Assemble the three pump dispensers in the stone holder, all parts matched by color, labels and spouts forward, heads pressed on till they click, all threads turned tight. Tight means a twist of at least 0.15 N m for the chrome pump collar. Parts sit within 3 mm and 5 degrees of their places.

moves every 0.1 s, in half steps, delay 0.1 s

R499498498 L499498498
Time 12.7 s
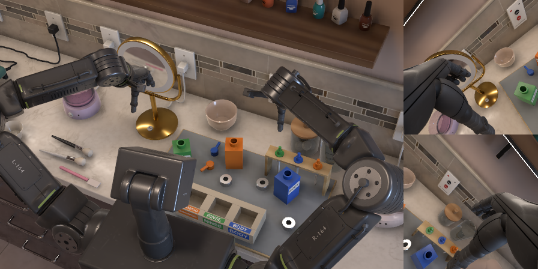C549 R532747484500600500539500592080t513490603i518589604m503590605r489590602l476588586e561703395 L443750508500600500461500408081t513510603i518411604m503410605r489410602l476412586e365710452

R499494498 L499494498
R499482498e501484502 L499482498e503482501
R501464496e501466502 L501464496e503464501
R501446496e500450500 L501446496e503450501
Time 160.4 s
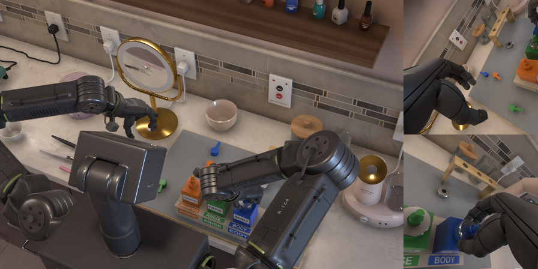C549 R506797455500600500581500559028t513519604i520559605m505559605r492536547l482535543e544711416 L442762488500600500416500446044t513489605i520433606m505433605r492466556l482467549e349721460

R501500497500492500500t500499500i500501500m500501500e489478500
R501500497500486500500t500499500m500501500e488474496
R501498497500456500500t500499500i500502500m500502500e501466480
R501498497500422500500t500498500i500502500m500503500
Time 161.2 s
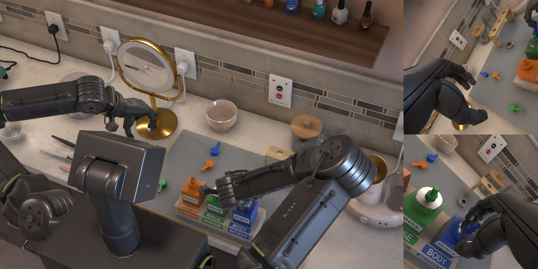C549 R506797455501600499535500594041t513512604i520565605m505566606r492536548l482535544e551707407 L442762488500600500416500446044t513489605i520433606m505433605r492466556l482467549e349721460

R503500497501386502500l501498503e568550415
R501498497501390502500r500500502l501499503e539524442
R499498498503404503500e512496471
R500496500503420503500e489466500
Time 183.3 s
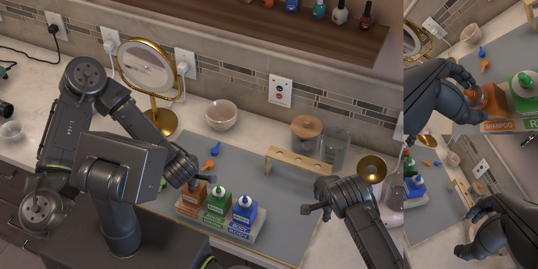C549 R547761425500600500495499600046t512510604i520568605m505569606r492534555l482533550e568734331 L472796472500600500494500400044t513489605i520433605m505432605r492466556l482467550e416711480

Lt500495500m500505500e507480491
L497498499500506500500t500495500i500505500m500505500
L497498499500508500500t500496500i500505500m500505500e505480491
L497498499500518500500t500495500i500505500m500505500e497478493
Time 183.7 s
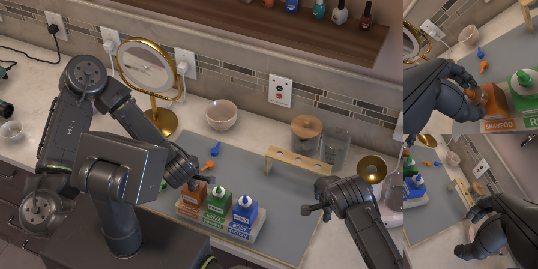C549 R547761425500600501495499600046t512510604i520568605m505569606r492534555l482533550e568734331 L472796472500600500491500400033t513484605i520439605m505438605r492466556l482467550e416708479

L497500499500552500500t499500500i501500500m500505500
L497500499498590501500t500492498i500504499m500503499r500500499e413508513
L497500497498616501500t501484496i499507498m500505498r500500498l500500498e365548523
L495500498499624498500t501478494i498511498m500508497r500500497l501500498e345574520
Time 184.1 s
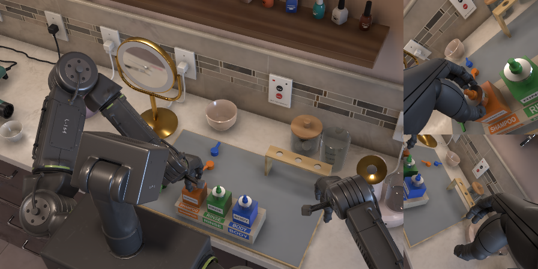C549 R548761425499600501495499600046t512510604i520568605m505569606r492534555l482533550e568734331 L473796472499600499456499410030t513483605i520440605m505441605r492466555l482467550e411706479

L494500500499626498500i498511497e351580509
L494500500499624498500i499513497m500510497r500500498l501499498e387560497
L497500499499610496500i499513497r500500498e437526493
L499500498499590496500t501480494r500500498l500500498
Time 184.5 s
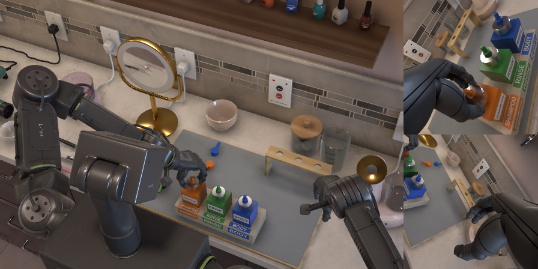C549 R547761425500600501495499600046t512510604i520568605m505569606r492534555l482533550e568734331 L472796472498600499406498465028t513481604i520440605m505441605r492467552l483467547e387718481

L500500500499576496500e519456493
L501500502501572497500r500500498l500500498e513482499
L501500504501574497500e493546509
L498500501499578498500
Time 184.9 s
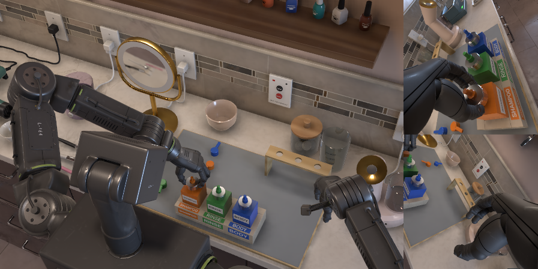C549 R548761425500600501495499600046t512510604i520568605m505569606r492534555l482533550e568734331 L472796472499600500401499513028t512481604i521441605m505441605r492467550l482467545e386714480

L496498500497588499500t502479494r500499498l500499498
L497498497499604498500
L499498496499618498500e554556517
L499500496499626498500e582538517
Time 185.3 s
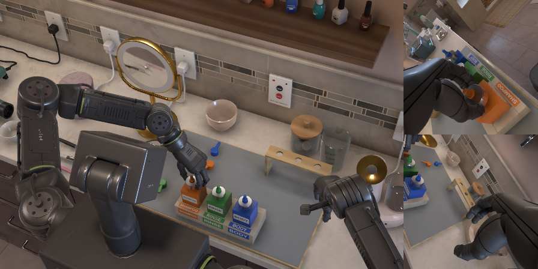C549 R547761425500600501495499600046t512510604i520568605m505569606r492534555l482533550e568734331 L472796472499600500423499564028t513481604i521441605m505441605r492466548l482466543e385727482

L499500496499612498500t502479494r500499499l500499500e587516513
L499498498500572500500
L497498499500532500500
hold
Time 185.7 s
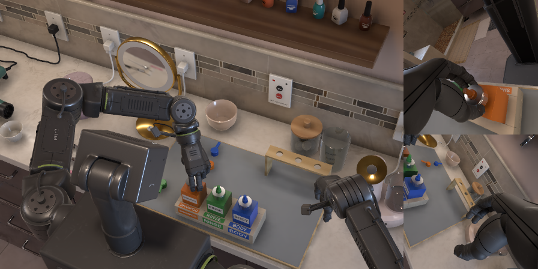C549 R548761425500600501495499600046t512510604i520568605m505569606r492534555l482533550e568733331 L472796472500600499471500596028t513481604i521441605m505442605r492465547l482465543e398732485

hold
hold
hold
L497500499500498500500t501487497i499507498m500505498r500499500
L497500499500496500500t500498500i500501500m500501500r500499500
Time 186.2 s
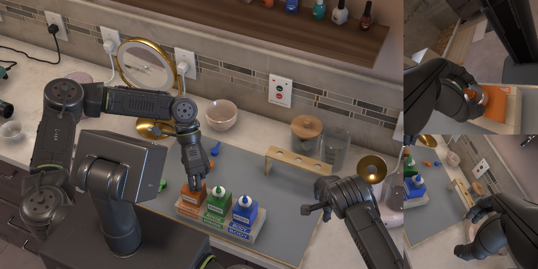C549 R547761425500600501495499600046t512510604i520568605m505569606r492534555l482533550e568733331 L472796472500600500473500596028t513481604i521441605m505442605r492465547l482465543e399732485

L497498499500494500500t500501500i500499500m500499500r500501500
L497498499500486500500t500501500i500499500m500499500r500501500
L497500499500456500500t500501500i500498500m500498500
L497500499502422499500t500502500i500497500m500497500e441482491
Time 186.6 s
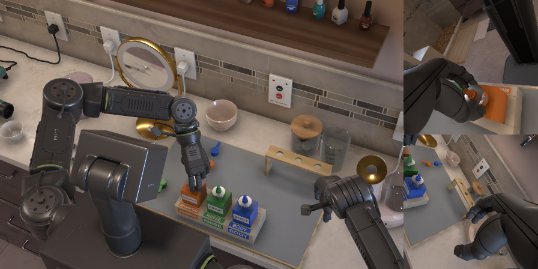C549 R547761425500600501495499600046t512510604i520568605m505569606r492534555l482533550e568733331 L472796472499600499469500595032t513483605i521439606m505440605r492465547l482465543e398732485

L496498500502398499500t500507500i500493500m500492500r500500502l500501502
L495498498500390500500t500506500i499495500r500501503e438454484
L497498497499390498500t500504500m500496500r500501506l500502504
L499498498499392498500t500501500l500500503e470440484
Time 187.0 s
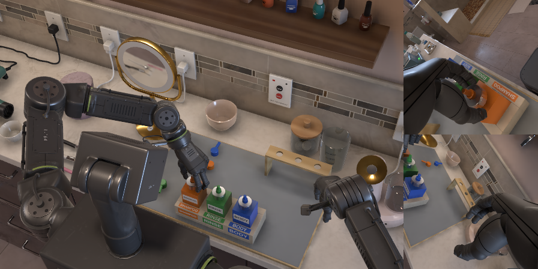C549 R547761425500600500495500600046t512510604i520568605m505569606r492534555l482533550e568734331 L472797472499600501424499565043t513489605i521433606m505433605r492466549l482466544e387727483

L499498496499400498500l500500503e484456487
L500496494497408499500t500499500r500500503l501501503e478498494
L500498494499410498500
L500498500501400497500
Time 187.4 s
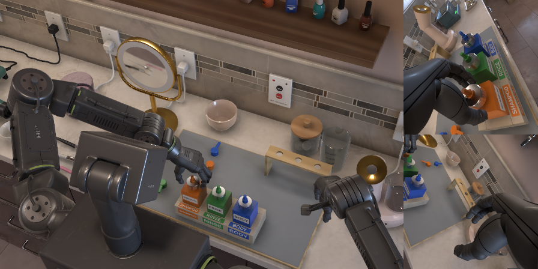C549 R547761425500600501495499600046t512510604i520568605m505569606r492534555l482533550e568734331 L472797472498600499400498509045t513489605i520433605m505432605r492466554l482466548e383720481

L501496504503392497500
L501494504503386497500
L503496501503386497500e572518519
L502498499501386497500e604480517
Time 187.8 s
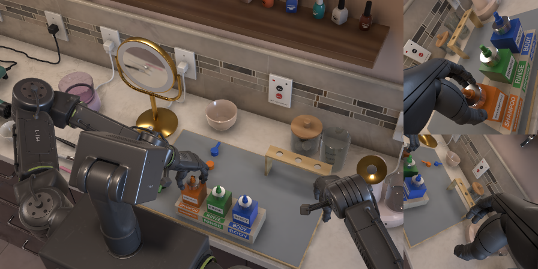C549 R547761425500600500495500600046t512510604i520568605m505569606r492534555l482533550e568734331 L472797472499600499414499449044t513489605i520433605m505432605r492466556l482467550e383729482

L502498499502386499500e630444509
L499500498501386502500e656402488
L498498501503400503500e648392472
L494496502503436503500e600420471
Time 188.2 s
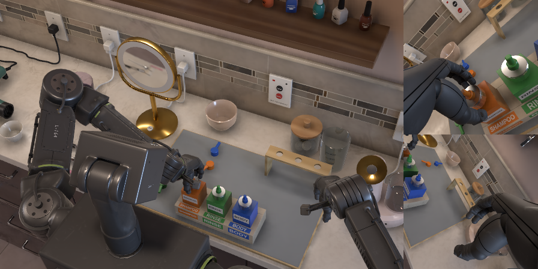C549 R547761425500600500495500600046t512510604i520568605m505569606r492534555l482533550e568734331 L472797471501600498466499406044t513489605i520433605m505432605r492466556l482467550e403721484

L494496502
hold
L494500502501498502500
hold
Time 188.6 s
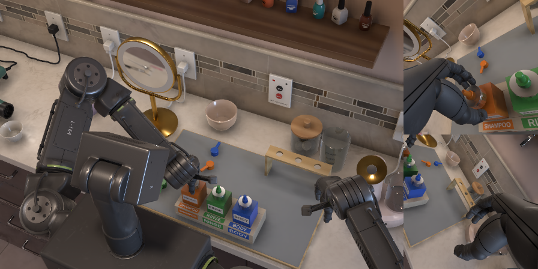C549 R548761425500600501495499600046t512510604i520568605m505569606r492534555l482533550e568733331 L472796472501600500493500400044t513489605i520433605m505432605r492466556l482467550e415711480

hold
L499498498500502500500t500495500i500505500m500505500e503494497
L497498497500504500500e502486495
L496498500500506500500t500495500i500505500m500505500e505482491
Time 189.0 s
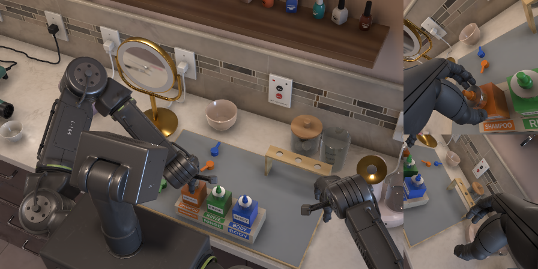C549 R548761425500600500495499600046t512510604i520568605m505569606r492534555l482533550e568734331 L472796472500600500493500400042t513488605i520434606m505433605r492466556l482467550e416711480

L497500499500506500500t500495500i500506500m500505500e509478490
L497500499500508500500t500496500i500506500m500505500e505480491
L497498499500518500500t500499500i500503500m500505500e497480493
L497500499500552500500t500496499i500503499m500502499
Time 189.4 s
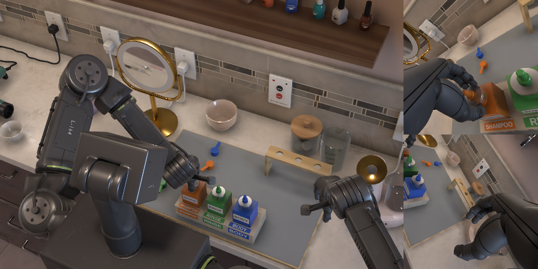C549 R547761425500600500495499600046t512510604i520568605m505569606r492534555l482533550e568734331 L472796472500600500489500401031t513483605i520440606m505440606r492466556l482467550e417707478

L497500499499590498500t501487497i499506498m500504498r499500498l500499499e413508513
L497500497499616498500t501479495i499509498m500507497l500500498e365546523
L495500498499624498500t501478494i499511497m500509497r500500497e345574520
L494500500499626498500i499512497m500510497l501500498e355578508
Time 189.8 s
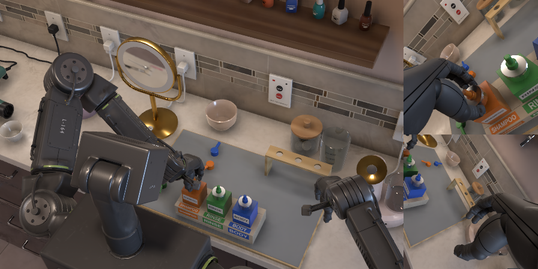C549 R548761425499600501495499600046t512510604i520568605m505569606r492534555l482533550e568734331 L473797472500600499448499415028t513482604i520441605m505441605r491466554l482467549e405708480

L494500502499624498500r500500498l501499498e389560497
L498498501501608497500i498512497r500500498e437526493
L499498498500588496500r500500498l500500498
L499500498499574496500
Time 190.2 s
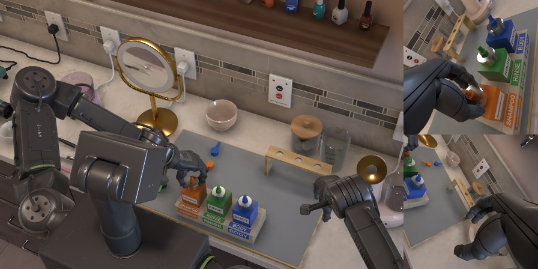C549 R547761425500600501495499600046t512510604i520568605m505569606r492534555l482533550e568734331 L472797472498600499404498473028t513481604i521441605m505441605r492466552l483466546e384718481

L499500503499568498500r500500498l500500498e518470497
L501498504502570499500e497534508
L501500502502574499500
L497498499499582498500r500499498l500499499
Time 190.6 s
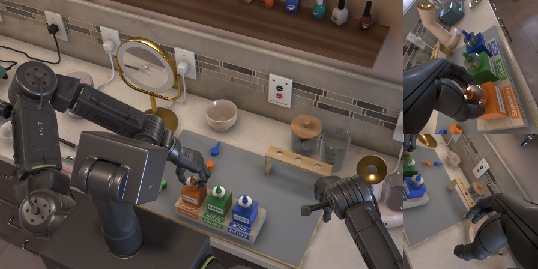C549 R548761425500600501495499600046t512510604i520568605m505569606r492534555l482533550e568734331 L472797472499600500401499516028t513481604i520441605m505441605r492467550l482466544e386715480

L495498498497596499500
L497500497497612499500
L499500496497624499500e571546517
L500500496499620498500e589520514
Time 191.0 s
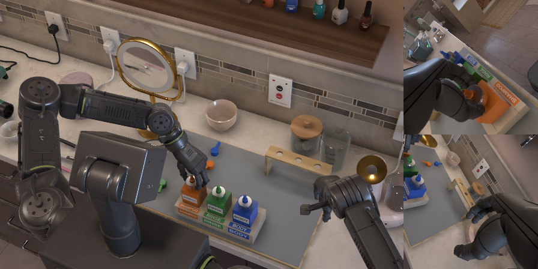C549 R547761425500600501495499600046t512510604i520568605m505569606r492534555l482533550e568734331 L472797472499600500425499566028t513481604i520441605m505441605r492466548l482466543e387729483

L499498496499584498500r499499499l500499499
L499498498500544500500
hold
hold
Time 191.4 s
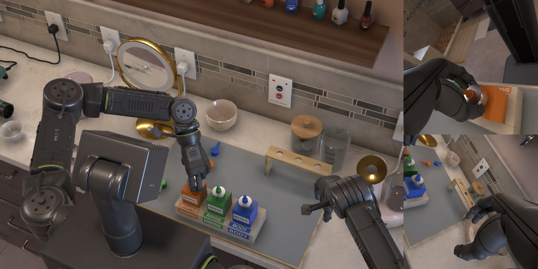C549 R548761425500600500495500600046t512510604i520568605m505569606r492534555l482533550e568734331 L472797472500600499471500596028t513481604i520441605m505441605r491465547l482465543e398732485

hold
L497498499500496500500t501484496i499509498m500507498r500499500
L497498499500494500500t500495499i500503499m500503499
L497498499500492500500t500501500i500499500m500499500r500501500
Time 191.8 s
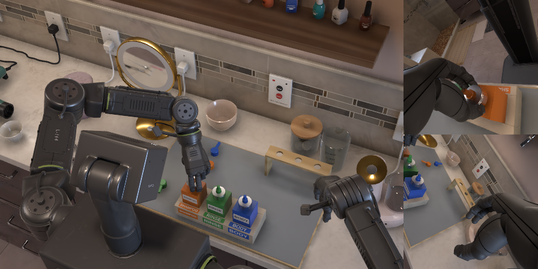C549 R547761425500600501495499600046t512510604i520568605m505569606r492534555l482533550e568734331 L472797472499600500472500596028t513481604i520441605m505441605r491465547l482465542e399732485

L497500499500486500500t500501500r500501500
L497500499502456499500t500501500i500498500m500498500e466490496
L496500500502422499500t500502500i500498500m500498500
L495498498500398500500t500505500i500494500m500494500r500500501l500501501e428472487
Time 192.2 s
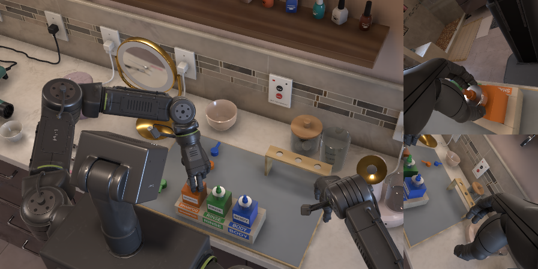C549 R547761425500600500495499600046t512510604i520568605m505569606r492534555l482533550e568734331 L472797472499600500462500592032t513484605i521439605m505439605r491465547l482465542e397731485

L495498498499390498500t500506500i499493500m500494500r500500503l501502502
L497498499499392498500t500504500i499495500r500499504l500502504
L497498499501396497500r500501505l500501503e472436483
L499498496499404498500r500501503l500499503e492442486
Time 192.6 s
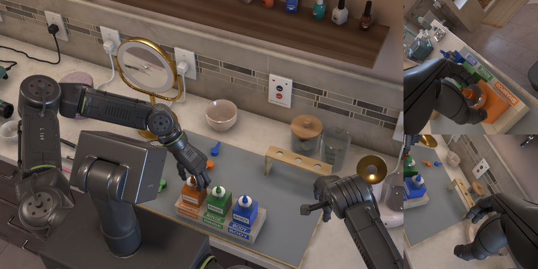C549 R547761425500600501495499600046t512510604i520568605m505569606r492534555l482533550e568734331 L472797472499600500414499551044t513489605i520432605m505433605r492465550l482466545e385725482

L500496494497412499500r500500502l501500504e486482493
L500498494497414499500r500500502
L499498498499404498500
L501498502503394497500r500500502
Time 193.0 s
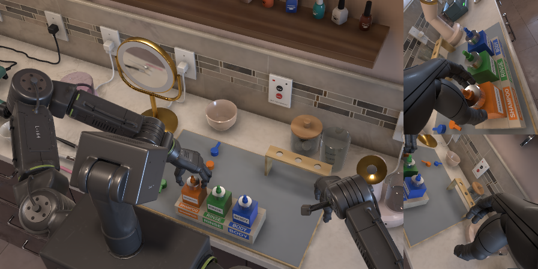C549 R548761425500600501495499600046t512510604i520568605m505569606r492534555l482533550e568734331 L472797471498600499400498498045t513489605i520432605m505432605r492466553l482467549e382720481

L501496504503388497500
L501496502503386497500r500500501e559528518
L502496499502386499500e595492518
L502498499502386499500e625456511
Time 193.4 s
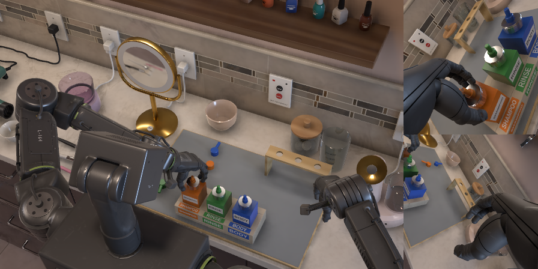C549 R547761425500600500495500600046t512510604i520568605m505569606r492534555l482533550e568734331 L472797472500600499422499438045t513489605i520432605m505432605r492466555l482467550e386729483

L502498499503386501500e651410496
L498498501503396501500e653394474
L496496501503428503500e611414471
hold
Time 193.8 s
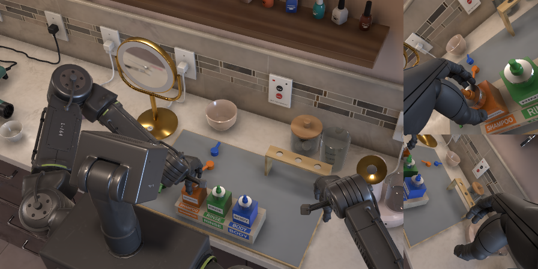C549 R547761425500600500495500600046t512510604i520568605m505569606r492534555l482533550e568733331 L473797472502600499478499402045t513489605i520432605m505432605r492466555l482467550e409717483

hold
hold
hold
hold
